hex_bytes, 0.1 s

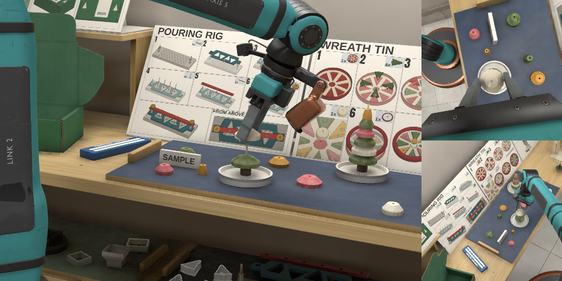R 87 316 1336, -36 92 15, 37 0 93, 50. Camera 432, 1 25 97, 100 -4 0

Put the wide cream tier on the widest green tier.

7DB80185580080080097C
